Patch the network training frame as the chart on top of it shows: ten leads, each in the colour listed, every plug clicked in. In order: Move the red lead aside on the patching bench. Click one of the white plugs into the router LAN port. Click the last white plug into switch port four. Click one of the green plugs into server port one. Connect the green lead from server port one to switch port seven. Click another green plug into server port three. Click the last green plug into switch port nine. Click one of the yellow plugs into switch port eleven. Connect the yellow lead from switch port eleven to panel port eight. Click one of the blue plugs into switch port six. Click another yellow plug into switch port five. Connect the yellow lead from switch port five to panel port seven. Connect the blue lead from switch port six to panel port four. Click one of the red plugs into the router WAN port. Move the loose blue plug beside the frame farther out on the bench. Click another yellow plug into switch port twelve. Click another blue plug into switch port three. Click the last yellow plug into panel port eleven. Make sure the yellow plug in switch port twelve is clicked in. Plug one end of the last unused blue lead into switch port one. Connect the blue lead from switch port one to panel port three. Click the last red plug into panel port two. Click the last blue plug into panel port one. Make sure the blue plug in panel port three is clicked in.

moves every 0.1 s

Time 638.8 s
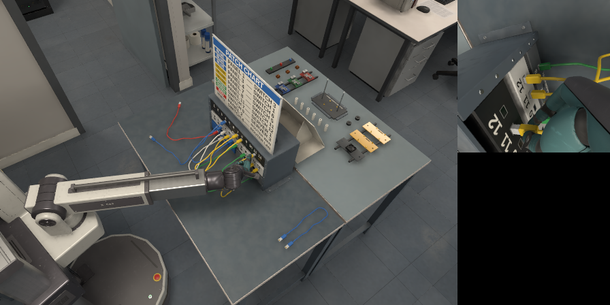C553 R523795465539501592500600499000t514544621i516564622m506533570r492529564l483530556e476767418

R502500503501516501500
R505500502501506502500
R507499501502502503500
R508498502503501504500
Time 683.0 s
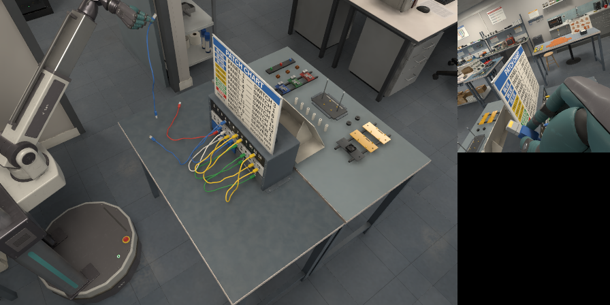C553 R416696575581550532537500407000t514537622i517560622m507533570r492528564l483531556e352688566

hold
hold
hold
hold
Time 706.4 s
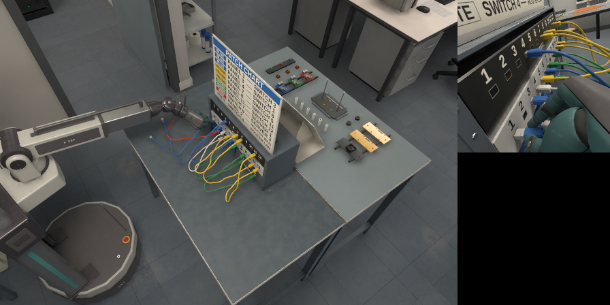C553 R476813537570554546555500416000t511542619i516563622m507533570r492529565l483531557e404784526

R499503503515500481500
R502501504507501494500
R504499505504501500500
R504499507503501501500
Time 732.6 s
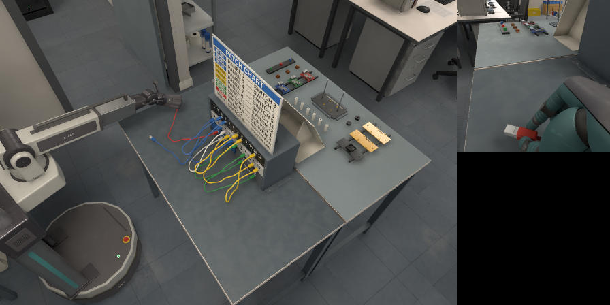C553 R427833592502580560600500496000t516535621i516559622m507532571r492528565l484531556e379791544

R501498498
R502488488499503500500
R503475477499507500500
R504465468499511500500
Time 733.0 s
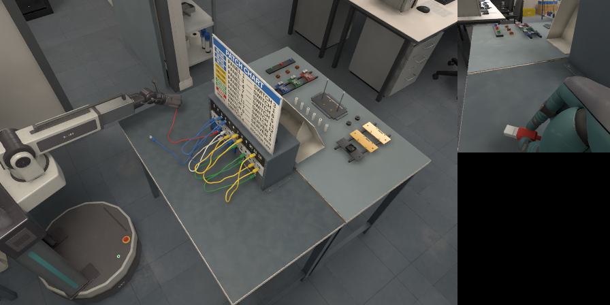C553 R428828587505580559600500492000t516535621i516559622m507532571r492528565l484531556e378786541

R506460462498512500500t502517493i502486495m500500499r500501498l500500501
R509460460498513501500t503520492i503483494
R512463458498515501500t503522490i503479492
R516467457497517501500t503524489i504476491
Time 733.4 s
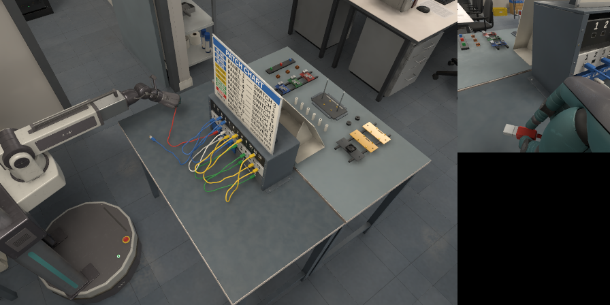C553 R432811569516582555596501472000t516537621i522559622m507532570r492529564l483531556e376771531

R519469456497518501500t504526487i500472488
R521470455498518500500t508526486i495472486r499500499
R521471455498518500500t511526486i502471486
R523473456498518501500i505471488
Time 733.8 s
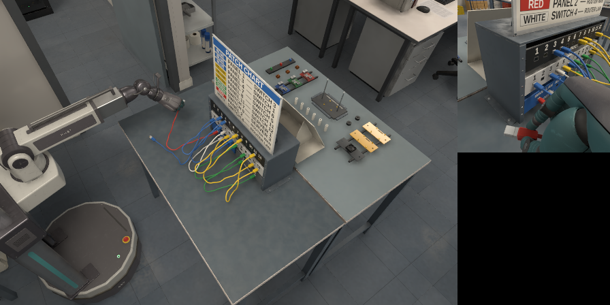C553 R440797549528584547585501448000t515536621i516559622m507532570r492529564l483531556e380759524

R526475457499519501500
R534483459501519501500
R542492463504519500500t501527486i505472488
R548500469505519500500
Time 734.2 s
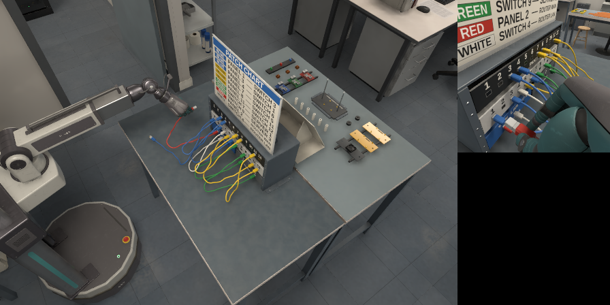C553 R455789531539583540568504426000t521537621i516559622m507532570r492529564l483531556e392752518

R549505475505517500500
R545511490504511500500
R537514504502506500500
R522510507501503499500
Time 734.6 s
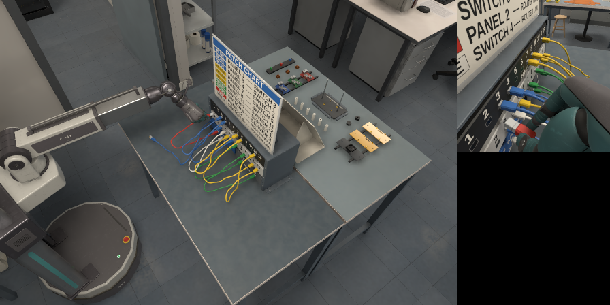C553 R472792525545581538554509417000t521537621i517559622m507532570r492529564l483531556e411755518

Rt499527486
R501500501t498524488i504475490
Rt497516493i502483494l501500500
Rt497511496i501488497
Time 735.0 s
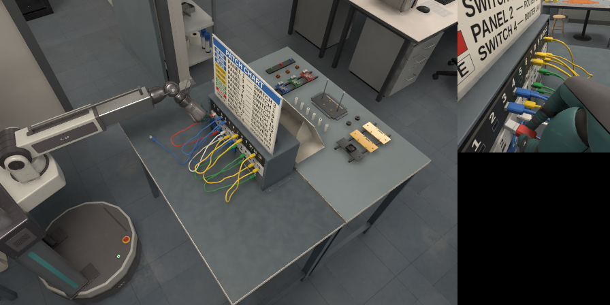C553 R476794526546580538553509416000t518537621i516560622m507532570r492529564l483531556e412756519

hold
Rt500511496
R501500501497497500500t501512495
R502500501494493500500
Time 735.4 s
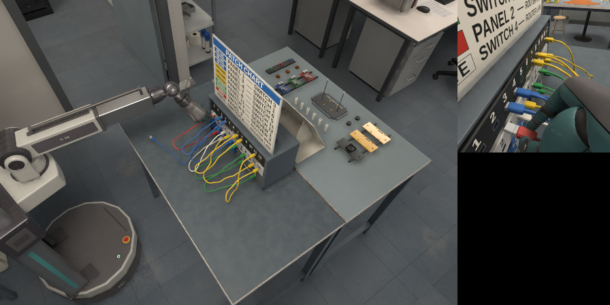C553 R476794526546581537554507416000t516535621i516559622m507532570r492529564l483531556e413756519

R503501502492491500500
R503501502492491500500
R503500502492491500500
R503500502492491499500
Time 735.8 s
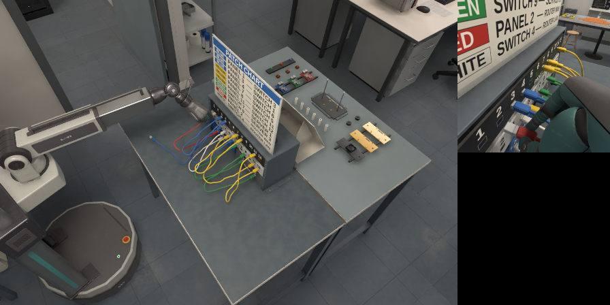C553 R477794527541585533565498424000t516535621i516559622m507532570r492529564l483531556e413757519

R503501502494493499500
hold
R500500500t502514495i502489497l500500501
hold
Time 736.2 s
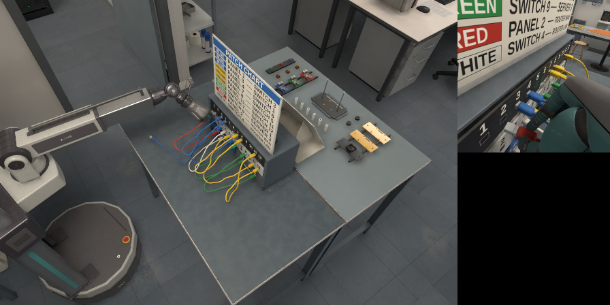C553 R477795527540586531570493429000t516535621i516559622m507532570r492529564l483531556e413757519

hold
hold
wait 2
R501500500501503501500
R502500500502506502500
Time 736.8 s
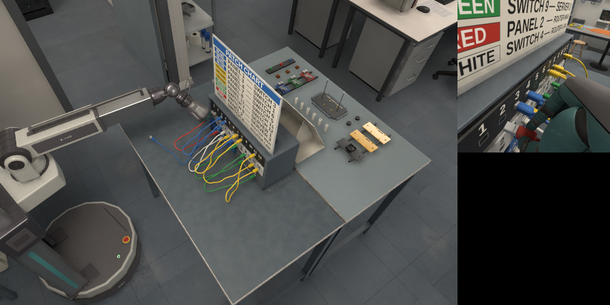C553 R477795527540586531569493428000t517535621i517559622m507532570r492529564l482531556e413757520

R503500500503507502500
R502500500503507502500
R501500500
hold
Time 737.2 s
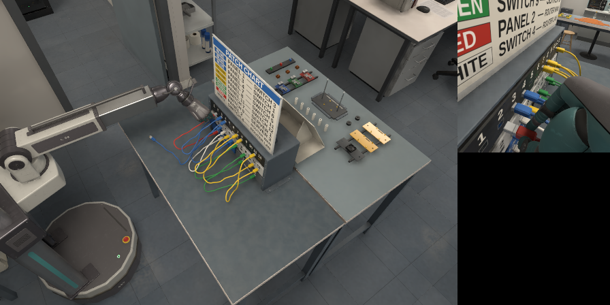C553 R478795527541586530562498421000t517535621i517559622m507532570r492529564l482531556e415756521

hold
hold
hold
R501500501502503502500
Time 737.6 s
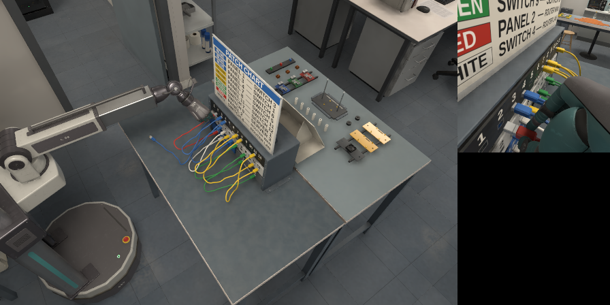C553 R478795527540586530562499421000t517535621i517559622m507532570r492529564l482531556e415756521

R502499502503505503500
R502499503504505504500
R502499503504504504500
R502499503t501515494i501490497l501500501
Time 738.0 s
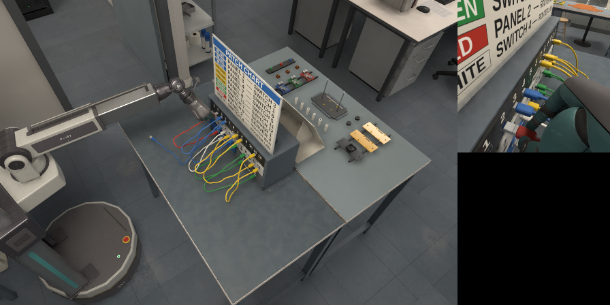C553 R479794528538587532556506417000t517535621i517559622m507532570r492529564l482531556e419754523

R502499502
R501501502
R501502502
R501502500
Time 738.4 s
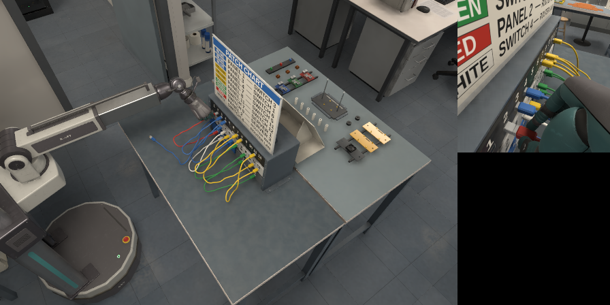C553 R479795529538587532556507417000t517535621i516559622m507532570r492529564l483531556e419754523

R502502498
R502500499
R502497501
R500496502
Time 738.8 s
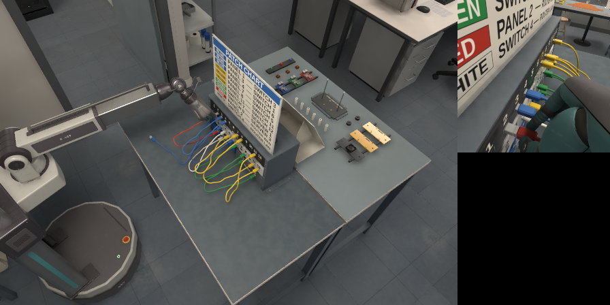C553 R480794528538587532556507417000t516535621i516559622m507532570r492529564l483531556e420754523

R499497503
R500501503
R501503502
R502503500
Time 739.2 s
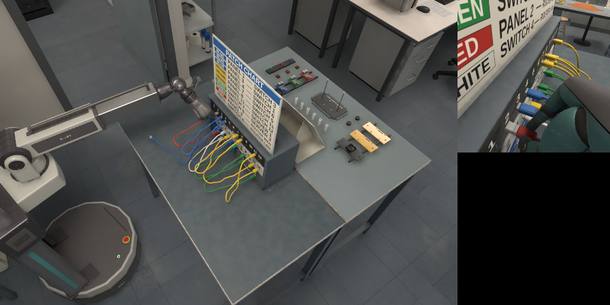C553 R480794529538587532556507417000t516536621i516559622m507532570r492529564l483531556e420754524

R503502499
R502500500
R501499502
R501499502t503518492i502487496
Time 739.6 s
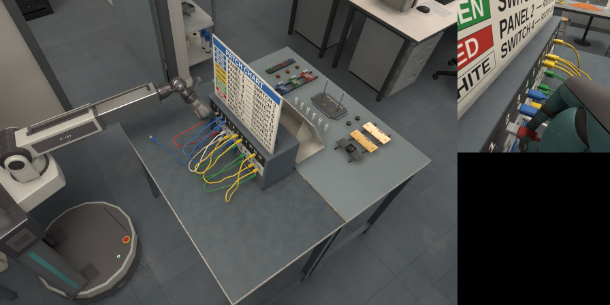C553 R480794529538587532556507417000t516536621i516559622m507532570r492529564l483531556e420754524

Rt503516493i502488497
Rt503519492i503484495
Rt503521490i503480493
Rt504523489i504477492
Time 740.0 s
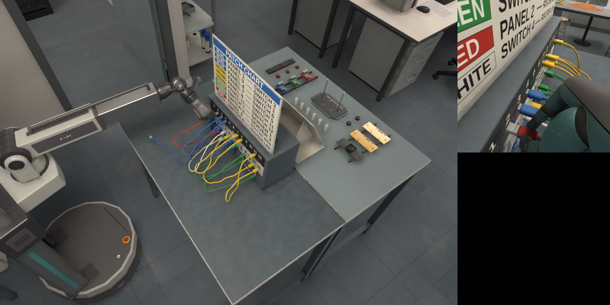C553 R480794529538587532556507417000t516537621i516560622m507532570r492529564l483531556e420754524

Rt505526486i505475490
R501500501500500499500t506532481i507467485
R501500502500500495500t507538475i509461479
R501500502500501490500t507538474i509460478
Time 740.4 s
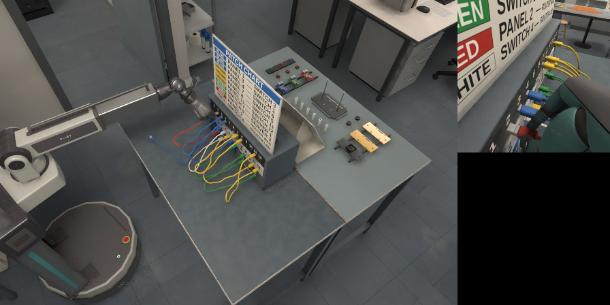C553 R480794529542585532556504417000t516538620i516560622m507532570r492529564l483531556e419755524

R500501501507501481500
R500503500515501474500
R499504499519501471500
R499504501520501472500t507531481i507465483l501500500
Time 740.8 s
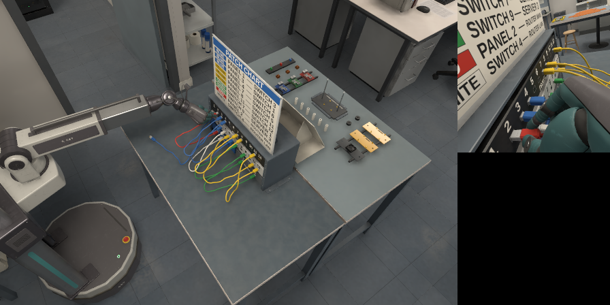C553 R481794529570554547555501416000t513539619i516560622m507532570r492529564l483531556e408768518

R501503502513501483500t505525488i506470487m500499499r500499498l501500499
R503501504506501495500t504519492i504476491
R504499505504501501500l501500500
R504499506503502502500t506523489i505472488m500501500r500500499l501500501
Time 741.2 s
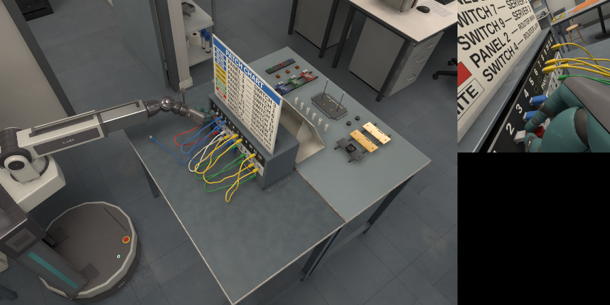C553 R481794530575543551554506416000t512543619i519557621m507532569r492528563l483531555e404774517

R504501508503502503500t506525487i504471486r500501500
R503502509503502503500t508528484i505466482m500501501
R504503506503502502500t508527483i507466480l500500502
R504502500503501502500t511533479i508464475
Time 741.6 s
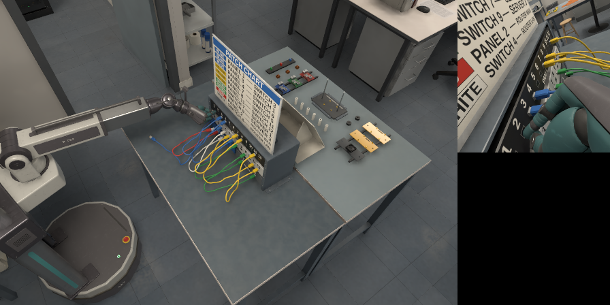C553 R482794532575543551551511415000t510553614i520538614m507533570r492529564l483531556e406773520

R504500498t512533479i507467475
R503499499501501501500t510527484i504483486
Rt509524486i503487489
Rt510526484i503486488
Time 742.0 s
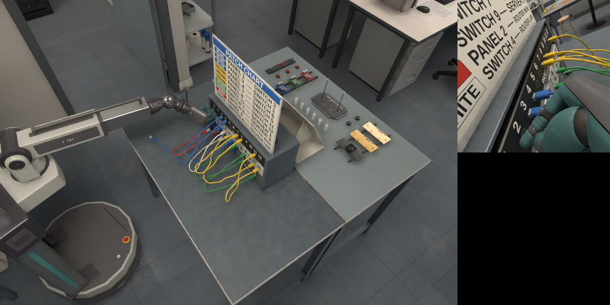C553 R483794532575543551550513415000t511555614i521532611m506534571r492529564l482531557e407772519

Rt509525484i504487488m501499498l501500500
Rt506518490i502493494r500499497l501500498
Rt505510496i501501500l501500497
R497498498t504507497i500504502m501499499r500499498
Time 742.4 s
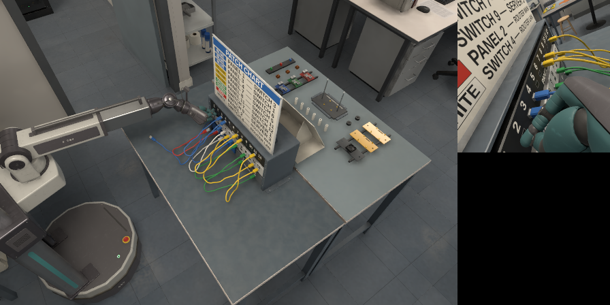C553 R483794532575543551550513415000t512554615i521534611m505534571r493528562l483530554e407772519

R488491493t503496501i499513506m501500501r499500503l501499503
R477486488498501502500t501481505i497527511m500501509r499501507l500500509
R465491488494502506500t499473506i496535512m501501511r499502510l499502514
R458499491490504510500t500474506i498533511m501503514r500502508
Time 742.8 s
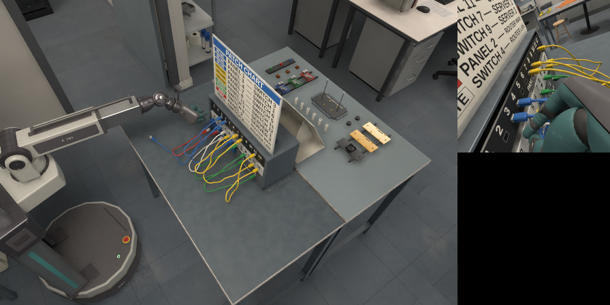C553 R471791527573550546548511413000t510537619i518557621m506534579r492529571l482531564e399767516

R455506494488505512500m500503510r500501504
R455509496487506514500t502493501i499506500m500502505r500501503
R456512495487506514500t503498501i499501500r499501503l500501502
R459518494488506514500i499499500r499501503
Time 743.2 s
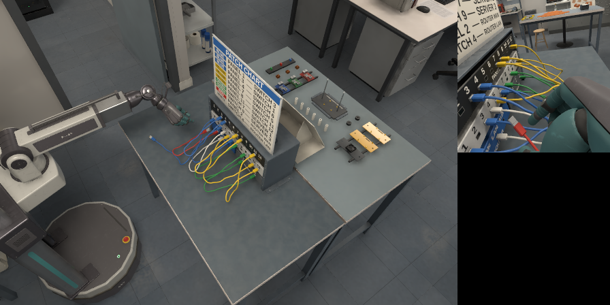C553 R453795524566568531539504408012t512526621i517570623m506537586r492531575l481532568e385763520

R465526491491506513500t502501501i499499500r500501503l501500502
R471533488494506511500l501500501
R473536486496507510500l501500501
R475536486497507510500l500500501
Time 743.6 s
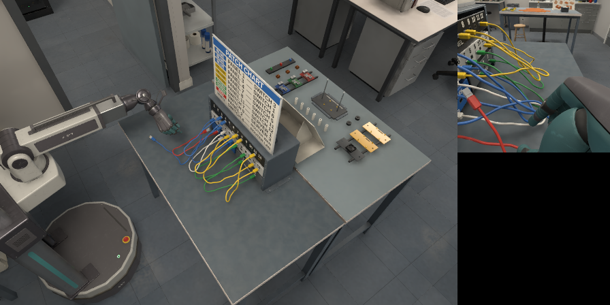C553 R438808518556581518530500405011t514527622i516569623m506537586r492532578l482532570e378770521

R479532488497506509500t501501501i499499500m500500501
R484524491498504507500t501501500
R492513495499502505500
hold
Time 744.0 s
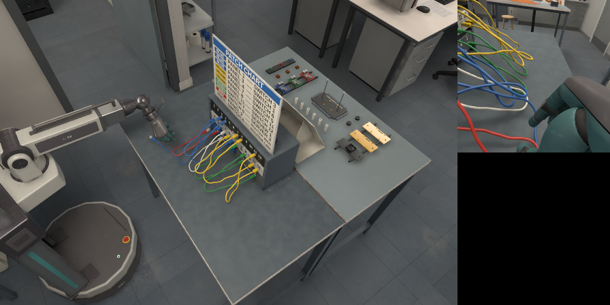C553 R431819514549587512525500403010t515528622i515568623m506537587r492532578l482532570e376776520

hold
hold
hold
R511503504501504495500
R522505508501508490500
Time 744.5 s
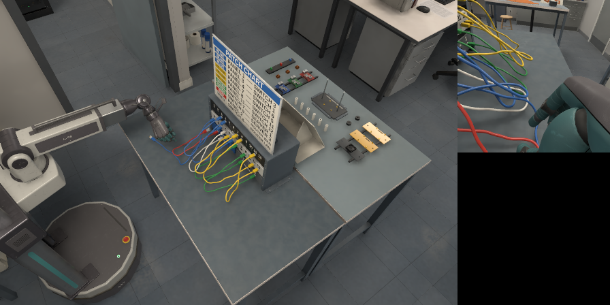C553 R433819514551585512522500402010t515528622i515568623m506537587r492532578l482532570e377777521

R526507510501510489500
R525507509501510489500
R525507509501509489500
R525508508501508490500
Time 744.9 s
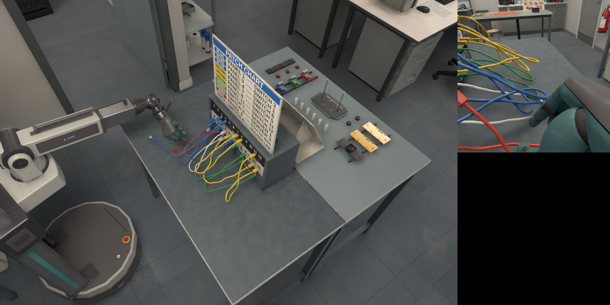C553 R445822518566575504507499400010t515528622i515568623m506537587r492532578l482532570e386784530

R523512506501505493500
R521516503501503497500
R520519501
R519518500
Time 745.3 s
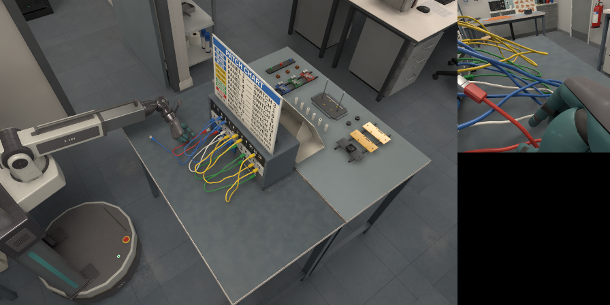C553 R454828519570571501501500400010t515528622i515568623m506537587r492532578l482532570e395792533

R512511500
hold
hold
hold
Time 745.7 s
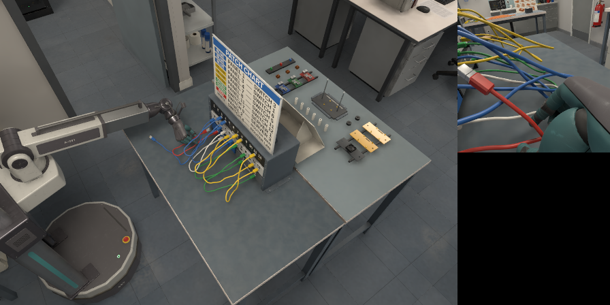C553 R457831519570571501501500400010t515528622i515568623m506537587r492532578l482532570e398794534

hold
hold
hold
Rt500501500i500497499
Rt500504500i501494499
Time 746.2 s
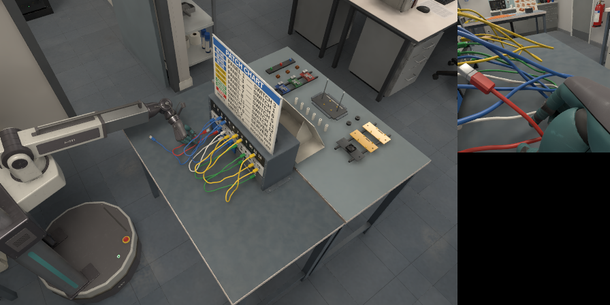C553 R457831519570571501502500400009t515528622i515567623m506537587r492532578l482532570e398794533

Ri500496499
Rt500504500i500501500
Rt500504500
Rt500504500i500503501
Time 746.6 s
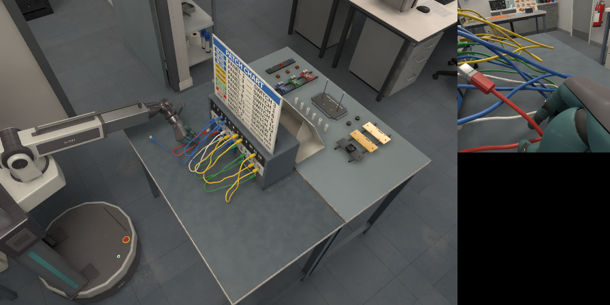C553 R457831519570571501502500400003t515533622i516564622m506537587r492532578l482532570e398794533

Rt500504500i500506501
Rt500504500
Rt500503500
Rt500503500
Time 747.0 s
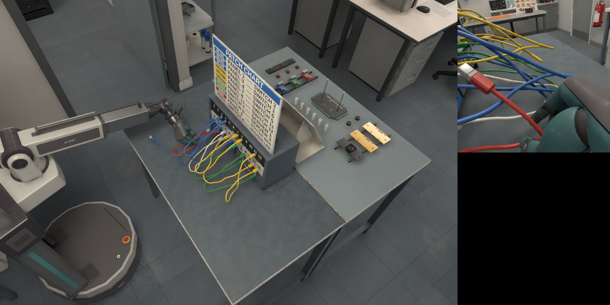C553 R457831519570571501502500400001t515538622i516570623m506537587r492532578l482532570e398794533

Rt500503500
Rt499503500
Rt499503500
Rt500503500
Rt500503500
Rt500500499i500495499
Rt500504498i500491499m501498497r500499497l501500498
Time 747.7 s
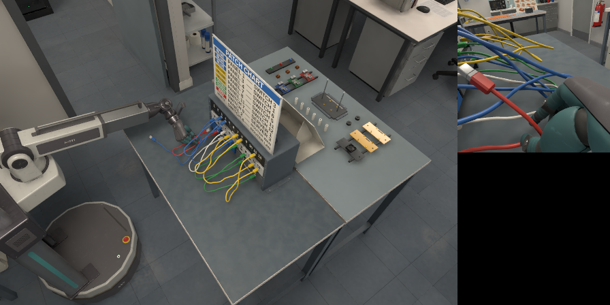C553 R457831519570571501502500400000t515540622i516567623m506537587r492532578l482532570e398794533

Rt500501500i500497500m500499499r500500499l501500500
Rt500502500i500499500
Rt499503501i500498500
Rt499504500i500496500
Ri501495499
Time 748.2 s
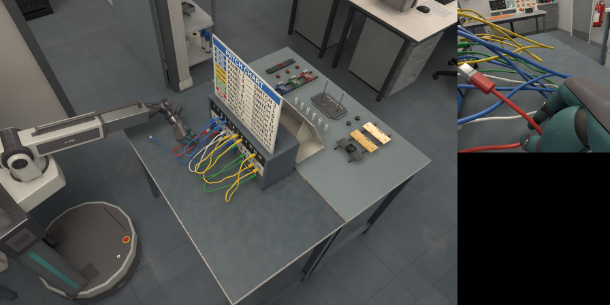C553 R457831519570571501502500400000t515541623i516562622m506537587r492532578l482532570e398794533

Ri501495499
hold
Ri499504501
Ri499502501
Ri500498500
hold
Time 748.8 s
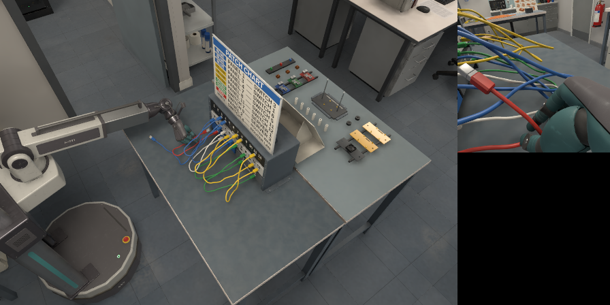C553 R457831519570571501502500400000t515541623i516559622m506537587r492532578l482532570e398794533

Ri501496499
Ri501496499
hold
R499500501500499500500i500499500
R490500504500494501500t500505499i500499500
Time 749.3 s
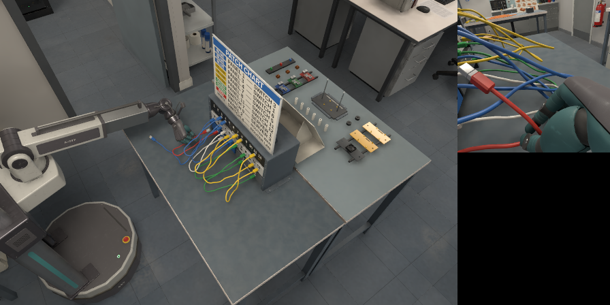C553 R457831520570571503503500400000t515541623i517555621m506537587r492532578l482532570e398794533

R480499508499489502500t500507499i500498500
R473499512499484504500i500496499
R470500515499481505500t499507498i500496499
R472502518498479506500i501496499
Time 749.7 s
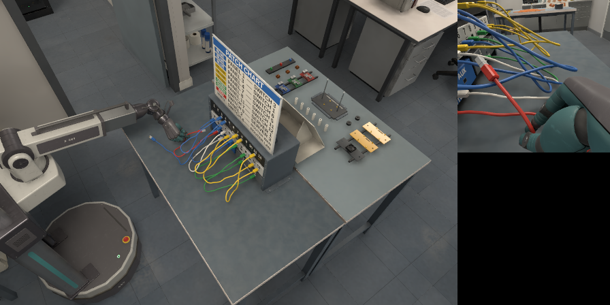C553 R444831526563575518528499404000t516541624i517554620m506537587r492532578l482532570e384792530

R476503521497477507500i501496499
R479503523497476507500
R481503523497476507500
R484504524496477507500t499507497i500497499
